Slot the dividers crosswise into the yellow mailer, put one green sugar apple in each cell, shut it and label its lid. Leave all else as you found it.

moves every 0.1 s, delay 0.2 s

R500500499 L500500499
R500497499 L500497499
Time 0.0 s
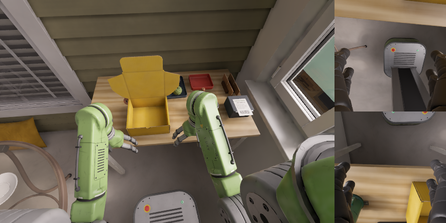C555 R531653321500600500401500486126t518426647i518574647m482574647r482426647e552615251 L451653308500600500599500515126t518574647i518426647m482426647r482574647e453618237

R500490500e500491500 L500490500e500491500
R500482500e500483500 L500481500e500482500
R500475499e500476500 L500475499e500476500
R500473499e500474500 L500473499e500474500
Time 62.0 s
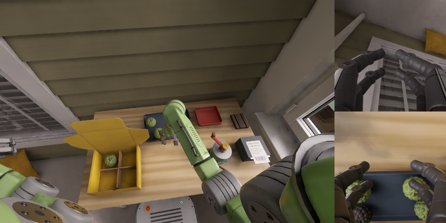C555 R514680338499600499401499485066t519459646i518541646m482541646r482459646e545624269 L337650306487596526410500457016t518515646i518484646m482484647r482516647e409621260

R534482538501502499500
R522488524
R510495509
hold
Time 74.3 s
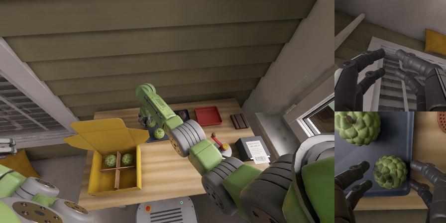C555 R480691365500600500401500489064t519460646i518540647m482540646r482460646e521612302 L337650306487596526410500457016t518515646i518484646m482484647r482516647e409621260

Rt500505500i500495500m500495500r500505500
Rt500505500i500495500m500495500r500505500
Rt500505500i500495500m500495500r500505500
Rt500505500i500495500m500495500r500505500
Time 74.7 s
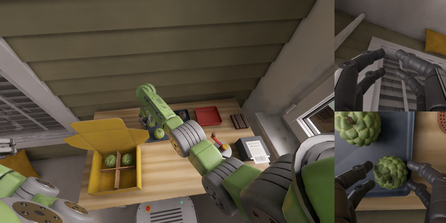C555 R480690366500600500401500489051t519467647i518534647m482534646r482466646e521612302 L337650306487596526410500457016t518515646i518484646m482484647r482516647e409621260

Rt500505500i500495500m500495500r500505500
Rt500505500i500495500m500495500r500505500
Rt499500500i500495500m500501500r500505500
Rt500502499i500497499m500497499r500503499
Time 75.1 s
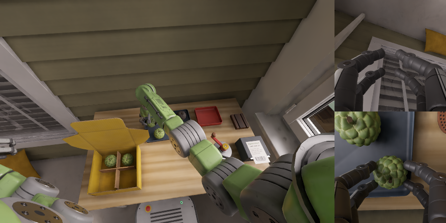C555 R480690366500600500401500489041t519472647i518529647m482530647r482471647e521612302 L337650306487596526410500457016t518515646i518484646m482484647r482516647e409621260

Rt500506498i500492498m500491498r500507498
R501498499t500510498i500488497m500486497r500511497
R501492499t500509498
R501483500m500489497r500511497
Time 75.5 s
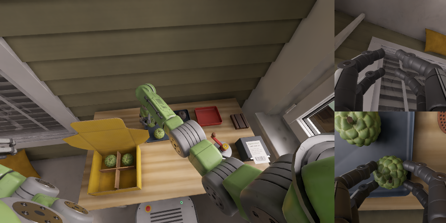C555 R480690366500600500401500489039t519473646i518527646m482528646r482472646e521612302 L337650306487596526410500457016t518515646i518484646m482484647r482516647e409621260

R501471500
R504463498
R520464490
R537469482500499500500
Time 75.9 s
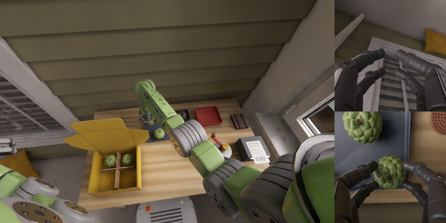C555 R480680365500600500401500489038t519473646i518527646m482528646r482472646e522609300 L337650306487596526410500457016t518515646i518484646m482484647r482516647e409621260

R546476472
R544479466
R535487456
R526493449499499500500
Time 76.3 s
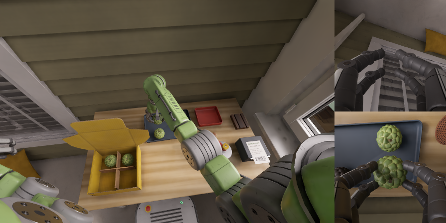C555 R495670356499600501401499488038t519473646i518527646m482528646r482472646e533610287 L337650306488596526410500457016t518515646i518484646m482484647r482516647e409621260

R519498444
R517499443
R513500442
R507499441
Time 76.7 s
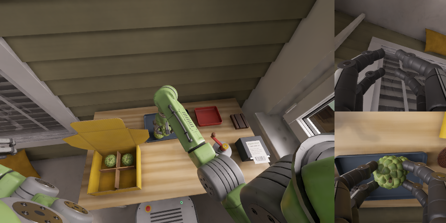C555 R504667335499600501401499487038t519473646i518527646m482528646r482472646e544611268 L337650306488596526410500457016t518515646i518484646m482484647r482516647e409621260

R494497444
R481495448498500501500
R466493457
R455491467
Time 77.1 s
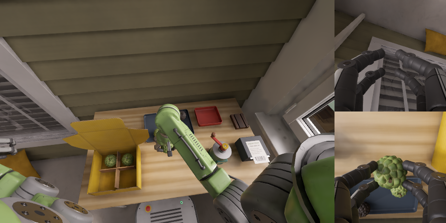C555 R501666313499600501401499487038t519473646i518527646m482528646r482472646e551614254 L337650306487596526410500457016t518515646i518484646m482484647r482516647e409621260

R448490476
R445490481499501501500
R444490483
R445490483
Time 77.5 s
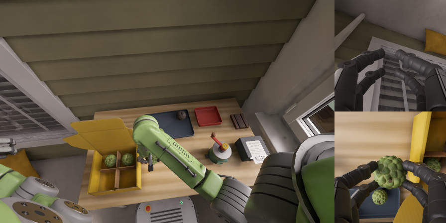C555 R482663302499600500401499487038t519473646i518527646m482528646r482472646e545613259 L337650306487596526410500457016t518515646i518484646m482484647r482516647e409621260

R445493482
R445497482500500502500
R446504480
R446509480500500503500
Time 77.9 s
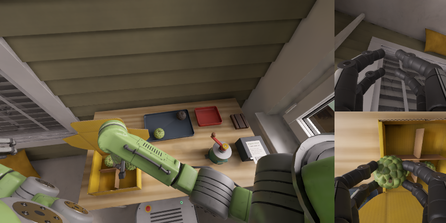C555 R459660296498600500401498488038t519473646i518527646m482528646r482472646e530610264 L337650306487596526410500457016t518515646i518484646m482484647r482516647e409621260

R447512479
R451512480500501503500
R468508486
hold
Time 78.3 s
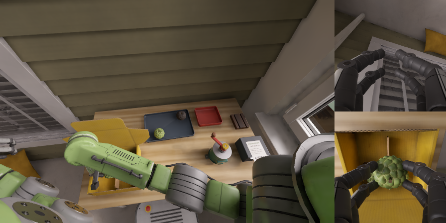C555 R438665288496600499401496488038t519473646i518527646m482528646r482472646e514609266 L337650306487596526410500457016t518515646i518484646m482484647r482516647e410621260

hold
R502499499
R501501499
R500514497
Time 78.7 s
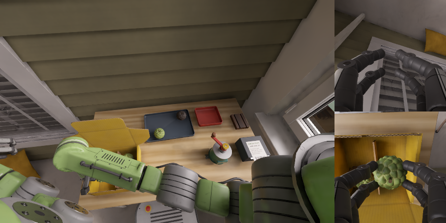C555 R434666287495600500401495489038t519473646i518527646m482528646r482472646e512609266 L337650306487596526410500457016t518515646i518484646m482484647r482516647e409621260

R499529496500499500500
R499537497
R499536498
R499531499
